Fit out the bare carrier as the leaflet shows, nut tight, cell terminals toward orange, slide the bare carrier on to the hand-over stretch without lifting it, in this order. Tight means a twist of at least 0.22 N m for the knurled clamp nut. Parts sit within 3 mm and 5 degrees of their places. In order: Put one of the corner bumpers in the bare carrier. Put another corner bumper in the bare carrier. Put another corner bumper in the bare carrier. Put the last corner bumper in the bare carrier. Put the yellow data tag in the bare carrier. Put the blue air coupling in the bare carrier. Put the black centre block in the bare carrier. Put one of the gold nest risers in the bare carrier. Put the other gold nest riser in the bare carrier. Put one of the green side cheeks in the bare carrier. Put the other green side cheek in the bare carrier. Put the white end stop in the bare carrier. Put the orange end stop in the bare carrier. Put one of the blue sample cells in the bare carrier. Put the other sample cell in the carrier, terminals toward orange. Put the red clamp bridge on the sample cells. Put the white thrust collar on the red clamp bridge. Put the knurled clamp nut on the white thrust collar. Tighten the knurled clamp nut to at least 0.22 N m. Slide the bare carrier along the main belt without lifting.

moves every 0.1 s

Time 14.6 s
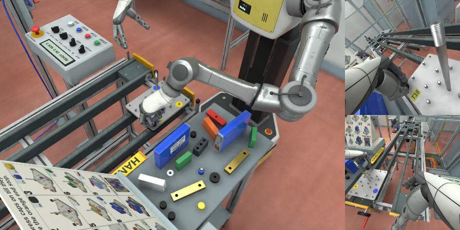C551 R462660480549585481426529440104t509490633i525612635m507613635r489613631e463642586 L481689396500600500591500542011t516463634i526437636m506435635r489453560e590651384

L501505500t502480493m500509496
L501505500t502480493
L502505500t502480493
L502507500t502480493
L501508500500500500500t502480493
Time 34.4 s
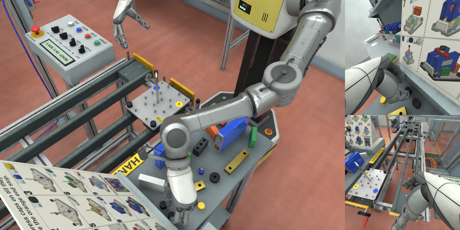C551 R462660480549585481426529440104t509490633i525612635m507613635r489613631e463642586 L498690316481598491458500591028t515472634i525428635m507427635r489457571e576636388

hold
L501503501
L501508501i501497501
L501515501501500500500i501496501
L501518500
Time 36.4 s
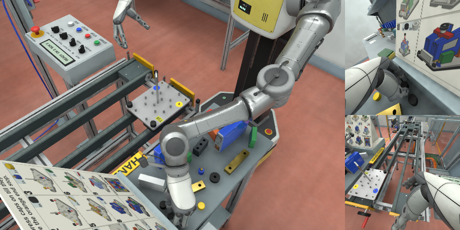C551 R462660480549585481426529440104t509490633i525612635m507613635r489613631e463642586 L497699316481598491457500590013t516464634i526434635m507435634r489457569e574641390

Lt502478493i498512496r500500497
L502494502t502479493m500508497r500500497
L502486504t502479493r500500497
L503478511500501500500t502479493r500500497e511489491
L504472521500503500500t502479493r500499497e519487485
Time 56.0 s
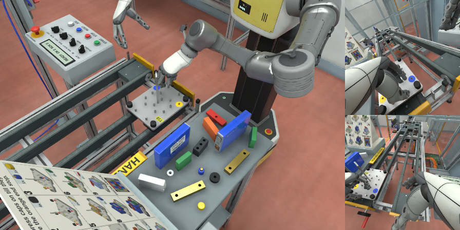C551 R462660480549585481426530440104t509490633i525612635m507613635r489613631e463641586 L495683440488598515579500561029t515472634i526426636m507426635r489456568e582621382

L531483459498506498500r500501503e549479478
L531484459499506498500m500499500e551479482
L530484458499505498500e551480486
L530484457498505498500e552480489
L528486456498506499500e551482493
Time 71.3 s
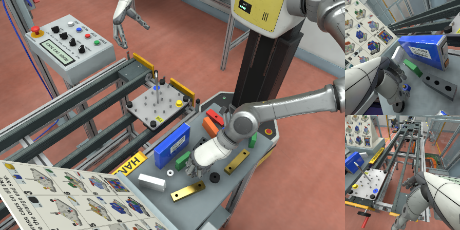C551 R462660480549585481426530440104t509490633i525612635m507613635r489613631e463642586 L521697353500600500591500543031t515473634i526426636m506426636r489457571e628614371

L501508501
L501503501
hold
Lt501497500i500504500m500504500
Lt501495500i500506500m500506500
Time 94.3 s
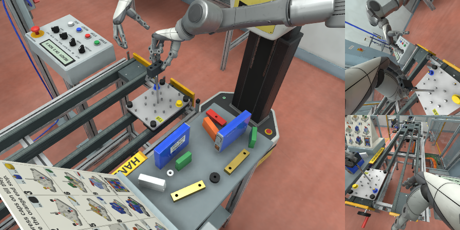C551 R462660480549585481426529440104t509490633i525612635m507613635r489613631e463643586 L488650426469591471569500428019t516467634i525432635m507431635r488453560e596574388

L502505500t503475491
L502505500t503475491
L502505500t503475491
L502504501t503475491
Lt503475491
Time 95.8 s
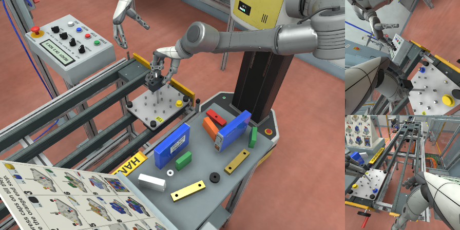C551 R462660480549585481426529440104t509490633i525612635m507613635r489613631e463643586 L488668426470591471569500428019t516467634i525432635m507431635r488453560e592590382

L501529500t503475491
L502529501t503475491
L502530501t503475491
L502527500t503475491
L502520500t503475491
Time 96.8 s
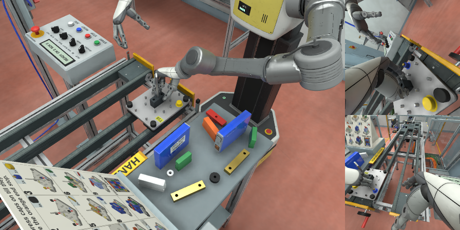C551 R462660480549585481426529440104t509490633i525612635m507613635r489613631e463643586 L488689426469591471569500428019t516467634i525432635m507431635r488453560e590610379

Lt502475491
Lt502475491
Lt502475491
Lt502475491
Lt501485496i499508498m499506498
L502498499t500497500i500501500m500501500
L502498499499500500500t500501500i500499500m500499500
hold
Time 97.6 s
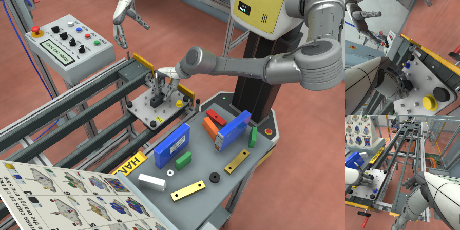C551 R462660480549585481426530440104t509490633i525612635m507613635r489613631e463643586 L488688426469590470569500428023t515469635i525430636m507430636r488453560e590610379

Lt500500499i500500499m500499499
L501498500t500501500i500499500
L501495500t499504500i500496500m500496500
L502489500t499506499i500494500m500495500r500502504
L502482500t499504499i500496500r500501505
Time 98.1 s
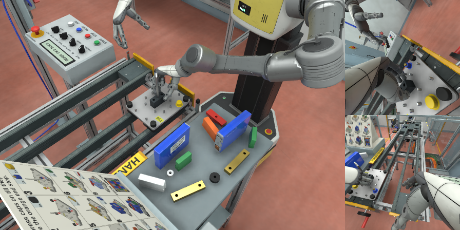C551 R462660480549585481426529440104t509490633i525612635m507613635r489613631e463643586 L488685426469590470569500428032t515474634i525425635m507425635r488454562e590608379

L502472500t500502500i500499500m500499500r500501506
L501462501r501501506
L501454500r501501505e503453510
L502450499t500499500r500500502
L502449498500499499500r500501502
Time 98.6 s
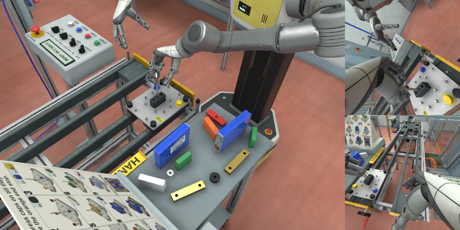C551 R462660480549585481426530440104t509490633i525612635m507613635r489613631e463643586 L488663426469590470569500428033t514474634i525425635m507425635r489455569e593588382

L502449496501498499500r500501502
L503449494501497499500
L505457488502495498500
L507474477504490496500e510476510
L508497470505488495500e506493502
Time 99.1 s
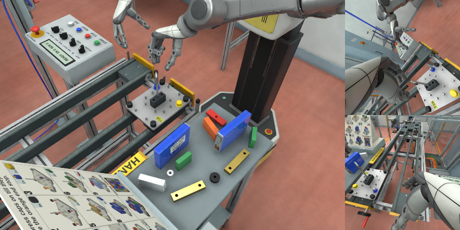C551 R462660480549585481426529440104t509490633i525612635m507613635r489613631e463643586 L490643418476593472577500436032t515474634i525425635m507425635r489456571e600568390

L507521470504488496500
L506538474503490497500
L505545479503492498500
L505545483503493499500
L506542487502494499500
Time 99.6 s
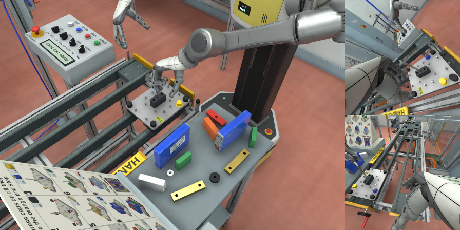C551 R462660480549585481426529440104t509490633i525612635m507613635r489613631e463643586 L493665406486596475586500449032t515474634i525425635m507425635r489456571e600579384

L505536490502496499500
L503529495501498500500e495524493
L502522498e495519495
L502515499
L501509500
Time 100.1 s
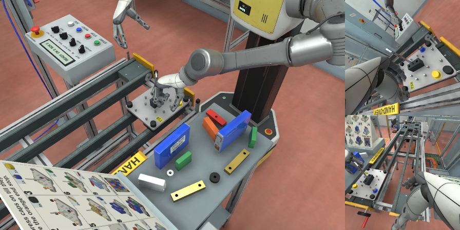C551 R462660480549585481426529440104t509490633i525612635m507613635r489613631e463643586 L493678404487596475588500452032t515474634i525425635m507425635r489456571e598591380

hold
hold
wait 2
Lt499505501i501492500m500497500
Lt496524501i501470497m500481500r499499512
Lt493543495i500449487m500457493r498481537
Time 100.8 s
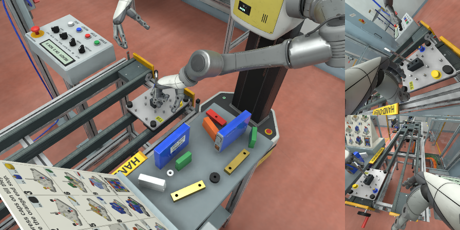C551 R462660480549585481426529440104t509490633i525612635m507613635r489613631e463643586 L493678404487596475588500452047t513481635i526415635m507420635r489457574e598592379

Lt493553485i499446479m499444483r497436548
Lt495542481i498465482m499455480r499409526
Lt497525485i499481487r502426503
Lm500488491
Lm500495496r501484491
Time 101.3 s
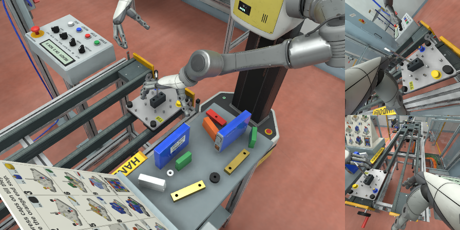C551 R462660480549585481426529440104t509490633i525612635m507613635r489613631e463643586 L493678404487596475588500452104t506535620i525359613m506360615r489365614e598592379

Lt500504495
L502499499500499500500t500497503i500502502m500502502r500500501
L503497495501498500500t501488509i500505505m500506506r500508507
L504494489502495499500t501491508i500509508m500509509r500511510
L506491480504492498500t501490506i500510510m500511510r500511510
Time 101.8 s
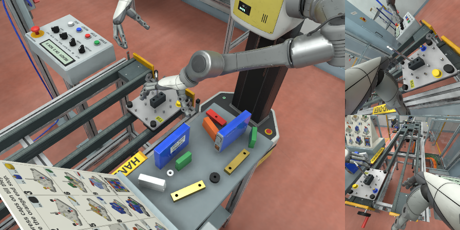C551 R462660480549585481426529440104t509490633i525612635m507613635r489613631e463643586 L494677401488596476589500455104t506529624i525363617m506363618r489365616e599591379

L508488474505490498500t501491503i500511509m500511509r500511509
L509486468506487498500t501490504i500511509m500511508r500511508
L510487464507485498500i500509507m500506504r500506504
L510490462507485498500t500497502i500506504m500506504r500504503e506491502
L510494462507485498500t500499500i500505503m500504503r500502501e505495501
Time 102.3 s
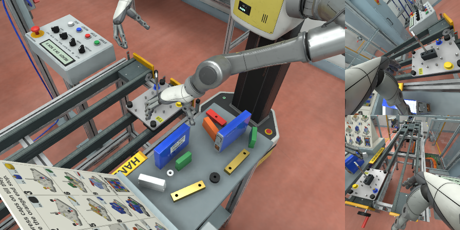C551 R462660480549585481426529440104t509490633i525612635m507613635r489613631e463643586 L498672384497599487597500478104t508517630i525377629m506377629r489378627e605585380

L510496461507485499500t499508496i500505502m500502501e505500499
L510498462507485499500t498498501i500508503m500504501
L511499462507485500500t500503498i500501500m500501500
L511500462507485500500t500499500
L511504462507485500500t500501498i500496499
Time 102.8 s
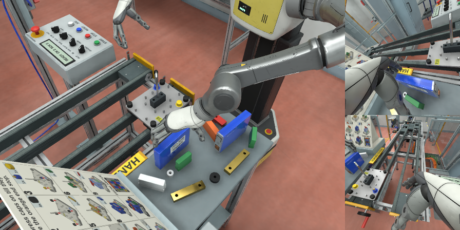C551 R462660480549585481426529440104t509490633i525612635m507613635r489613631e463643586 L503671364500600501600500506104t508520628i525382631m506381631r489380627e609587378

L511508462507485501500t500498500
L511516462507485502500e500518495
L511522463507485502500t500497501i500502501e497521495
L510525467506487502500t500489503i500507502m500504501e494523495
L509526472504489502500t500499501i500500499m500500501
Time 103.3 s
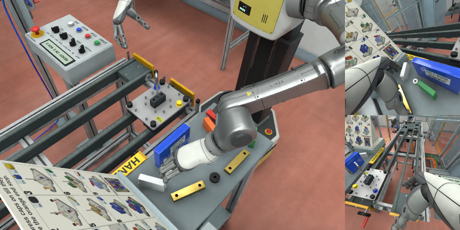C551 R462660480549585481426529440104t509490633i525612635m507613635r489613631e463643586 L508680344496599515595499532104t508516629i525383632m506381631r489380627e610597375

L507523479503491502500i500498499m500499500
L505518486502494501500
L503513493500497501500
L502509499
L501504501
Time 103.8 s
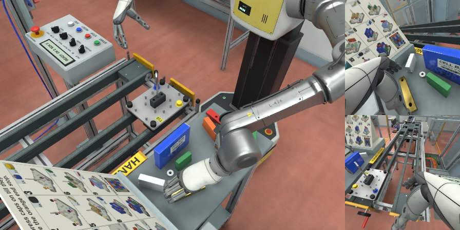C551 R462660480549585481426529440104t509490633i525612635m507613635r489613631e463643586 L510690337492598517591500541104t508517629i525381631m506380631r489380627e609604374

L501501501500500500500
hold
hold
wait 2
L500499502
L500499503
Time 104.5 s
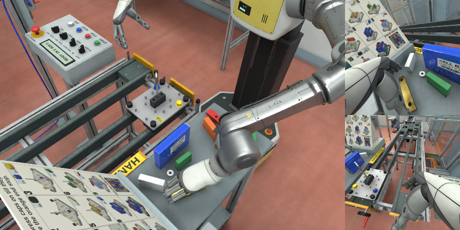C551 R462660480549585481426529440104t509490633i525612635m507613635r489613631e463643586 L509691337492598518591500541104t508517629i525381631m506380631r489380627e609604374

hold
hold
hold
L501505501500500501500
L500512501499500502500
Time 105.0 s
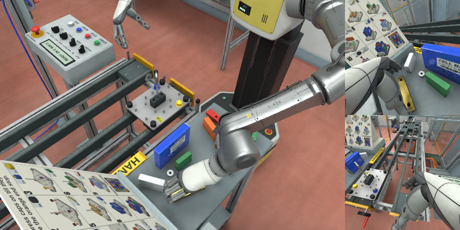C551 R462660480549585481426529440104t509490633i525612635m507613635r489613631e463643586 L509692337491598517591501541104t508517629i525381631m506380631r489380627e609605374

L500516501
L500516502e491511500
L501513502e493508501
L501508501e493508500
hold
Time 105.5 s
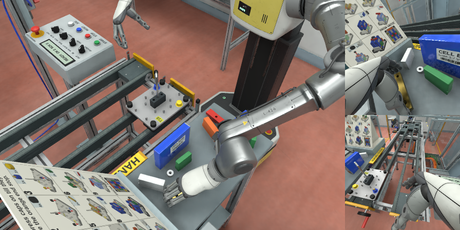C551 R462660480549585481426529440104t509490633i525612635m507613635r489613631e463643586 L509699337491598517591502541104t508517629i525381631m506380631r489380627e607608374

L502500501
hold
Lt500497502i500503502m500503502r500503502
Lt501493504i500507504m500507504r500507504
Lt501490504i500510504m500510503r500510504
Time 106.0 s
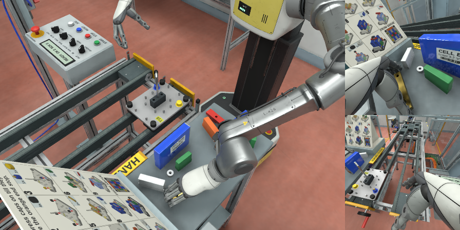C551 R462660480549585481426529440104t509490633i525612635m507613635r489613631e463643586 L509699337491598517591502541104t508514632i525385634m506384634r489384630e607608374

Lt502489503i500511503m500511502r500511502
Lt500499500i500504501m500505501r500504500
Lt500496501i500503501m500500501
Lt500485504i499506502m500503501r500502501
Lt500474504i499512502m500505500r500504501
Lt500473503i498512502m500508500
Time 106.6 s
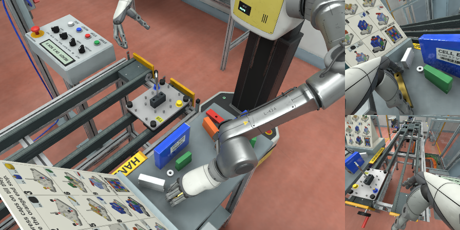C551 R462660480549585481426529440104t509490633i525612635m507613635r489613631e463643586 L509699337490598517591502541101t509508633i525396637m506386635r488390631e607608374

Lt500473503i499509500m500514501r501504501
Lt499478503i499504500m500521502r502504501
Lt498479503m500522503r502505500
Lt498478502i499500499m500522502r502504500
L501496502500500500500t498478503i499499500
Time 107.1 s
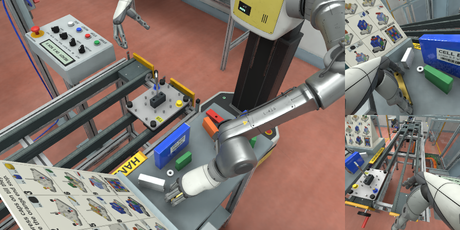C551 R462660480549585481426529440104t509490633i525612635m507613635r489613631e463643586 L509699337491598517591501541095t510504635i525404637m506383634r488395632e607608374

L501488502500500499500t498477502r502503500
L501477501t497478502m500520502
L501466503500500500500t497478502i499500500
L500457507500499500500t497478502m500521502
L498452512500498500500t496479502m500522502r502503500e503471505
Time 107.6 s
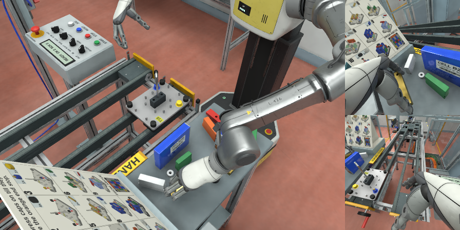C551 R462660480549585481426530440104t509490633i525612635m507613635r489613631e463643586 L509687338492598517591500542094t510503635i525403637m506382634r488396632e610601374

L496454520500498500500t496479502e501466508
L493462530500497500500t496479502m500523502
L491472538500495500500t495479502
L490483544500494500500t495479502m500522502e497482507
L489492548500494500500t495479502e499497501
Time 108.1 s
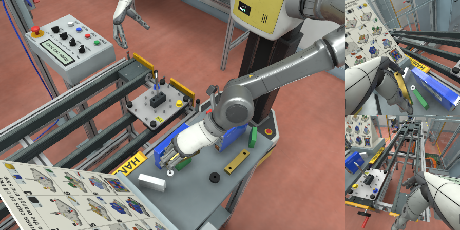C551 R462660480549585481426530440104t509490633i525612635m507613635r489613631e463643586 L505669355491598516587500549095t510504635i525403637m506383635r488397632e611583379

L489498549501494500500t495478502e496504499
L488499549501495501500t495478502m500522502e492506499
L489499549501495501500t494478502e489506500
L489498549501494500500t494478502r502501500e484505501
L488498550500494500500t494479502e479504503
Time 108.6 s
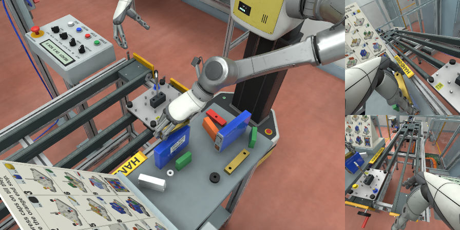C551 R462660480549585481426530440104t509490633i525612635m507613635r489613631e463643586 L498669381489598515581500558095t510504635i525403637m506383635r488398632e608585379

L488498549500494500500t494479502e475502505
L489499549501495500500t493479502e472501507
L489500548501495500500t493479501m500523501r503502500e470501509
L489501548500494500500t493479501e467502511
L490505544500495500500t493479501e466506511
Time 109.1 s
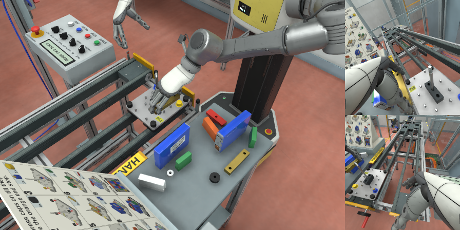C551 R462660480549585481426530440104t509490633i525612635m507613635r489613631e463643586 L492670407487598514574500567094t510504634i525404637m507383635r489398632e594586383

L491512539500496500500t492479502r502501500e466510511
L494517529500497500500t492479502m500522502e471514509
L497518518500498500500t492478502e480514505
L500516508t492478501e488513502
L502512503t492478501e494511500
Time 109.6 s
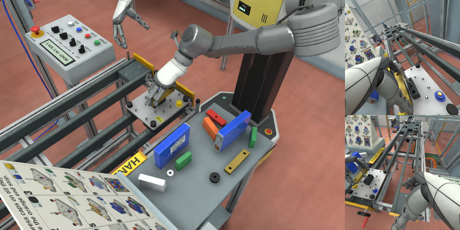C551 R462660480549585481426530440104t509490633i525612635m507613635r489613631e463643586 L488679421487598513570500571094t510504635i525404637m507383635r489398632e582592387

L502506500t492479501e496509500
L502502500t491479501e498504500
Lt491479501e498501501
Lt491479501m500523501r503502500
Lt491479501
Lt491479501
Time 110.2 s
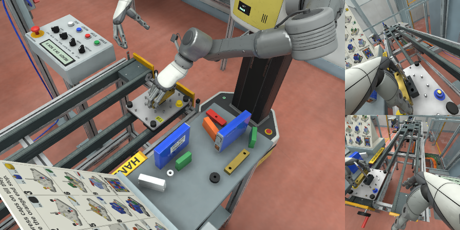C551 R462660480549585481426530440104t509490633i525612635m507613635r489613631e463643586 L488681421487598514571500571094t510504634i525404637m507383635r489398632e581593386

Lt491479501
L502497499t491479501i498499499r502501500
Lt491479501
L502498499t490479501
Lt490479501
Lt490479501r503501500
Lt490479501
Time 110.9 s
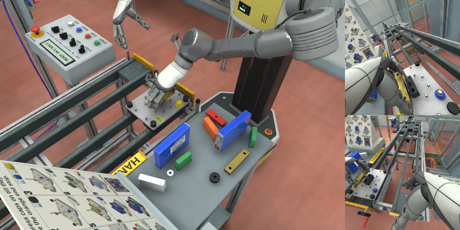C551 R462660480549585481426530440104t509490633i525612635m507613635r489613631e463643586 L488681420487598514571500571094t510504634i525404637m507383635r489398632e581593386

L502499501497500499500t490479501
L503500501494501498500t490479501r503502500
L502502501495501499500t490479501m499523502
L502503501t490479501
L502504500t489479501
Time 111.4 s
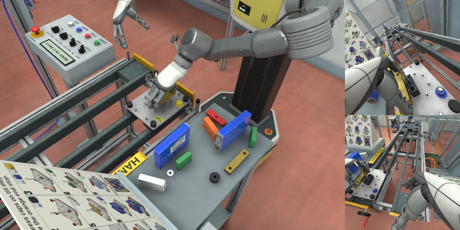C551 R462660480549585481426530440104t509490633i525612635m507613635r489613631e463643586 L489683420488599508571503570094t510504634i525404637m507384635r489398632e579594387

L502504499t489479501
L502504500t489479501
L501504501t489479501
L501504500t489479501
L502504500t489479501
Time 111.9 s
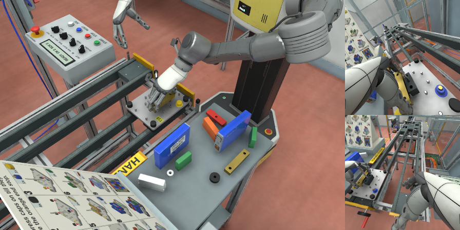C551 R462660480549585481426529440104t509490633i525612635m507613635r489613631e463643586 L489686420488599508571503570094t510504634i525404637m507384635r489398632e578596387

L502504500t489479501e496502502
L502504500t489479501
L501503500t489479501
L501503500t489479501
L502503500t489479501i499498500
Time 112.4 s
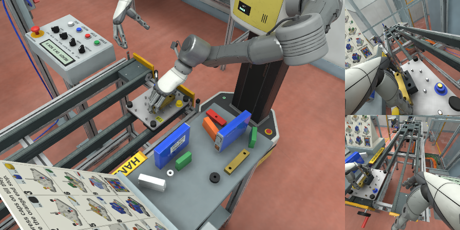C551 R462660480549585481426529440104t509490633i525612635m507613635r489613631e463643586 L489689420488599508571503570094t510504634i525404637m507384635r489398632e577598387

L502504500t489479501
L502504500t489479501
L502504500t489479501
L502503500t489479501
L501501500t489479501
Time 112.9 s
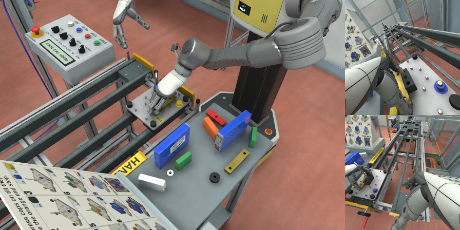C551 R462660480549585481426529440104t509490633i525612635m507613635r489613631e463643586 L489692420489599508571503570094t510504634i525404637m507383635r489398632e577600387

Lt489479501
Lt489479501r503501500
Lt489479501
L502501500t491485501i499499500m500517502r502501500
L501500500500500500500t497495501m500506501r501500500
L501499500t500501500i500499500m500499500r500499500
hold
Li500498500m500499499r500498500
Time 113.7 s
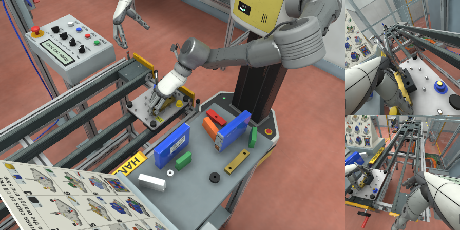C551 R462660480549585481426529440104t509490633i525612635m507613635r489613631e463643586 L489692420489599508571502570098t509507634i526404637m507381635r488398632e577600387

Lt500500501
L501497500t500502500i500495500m500498498r501496500
L501491499501500499500t499506497i499491500m500495495r501489500
L502483498502500498500t500503499i499487498m500499498r501491499
L506473496t499505498i498482495m500498498r501486496e508476502
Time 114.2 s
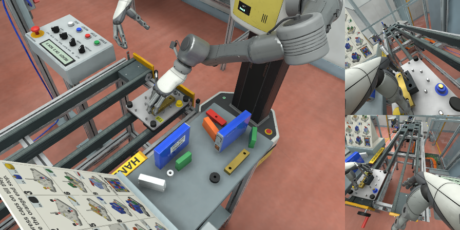C551 R462660480549585481426530440104t509490633i525612635m507613635r489613631e463643586 L489687420491599510571500570104t509512632i525392636m507378631r489388631e578597387

L512465492499500499500t499504498r500491496
L520464484498500498500i500492496m499500500r500495498
L528468476497500497500i500498499m499502501r499500500
L534478470497500496500m500503501e535479492
L538489466496500495500i501497498m500503501e536486491
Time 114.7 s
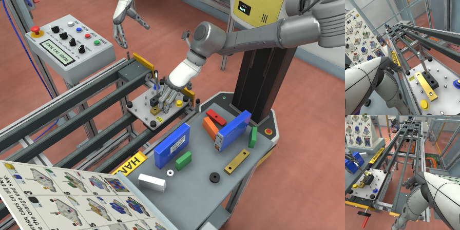C551 R462660480549585481426529440104t509490633i525612635m507613635r489613631e463643586 L502672408495600505571500570104t508515631i524385634m507380632r488381629e592583385

L540496465496500495500t500500499m500503501e536493491
L540500465496500496500e538496491
L540500465496500496500e537497493
L540499465496500495500e537498494
L540499465496500495500e538500495
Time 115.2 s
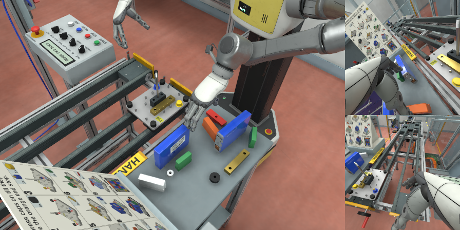C551 R462660480549585481426529440104t509490633i525612635m507613635r489613631e463643586 L523671388502600497571500570104t508515630i525386634m506382632r488381629e614580380

L540500465496500496500e537501497
L540500465496500496500e537501499
L540501465496500495500e536504499
L539506467496500495500e536514497
L536513469496500496500
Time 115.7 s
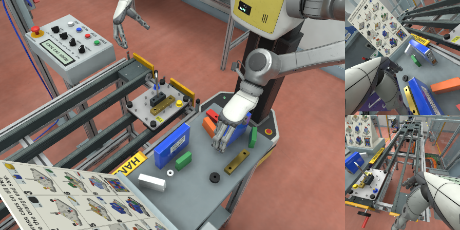C551 R462660480549585481426529440104t509490633i525612635m507613635r489613631e463643586 L544673369510599490572500570104t508515630i525386634m506382632r488381629e636583378

L527524476497500497500
L517532485498499498500
L508532494
L503525499499500500500
L501517501
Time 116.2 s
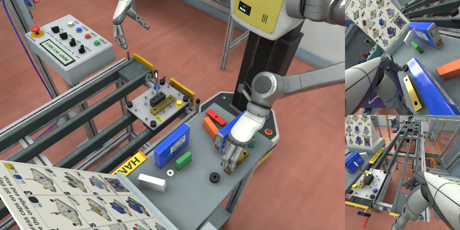C551 R462660480549585481426530440104t509490633i525612635m507613635r489613631e463643586 L550688363513598488571500570104t508515630i525386634m506382632r488381629e640592376

L501511502
L501506501
hold
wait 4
L500499501
hold
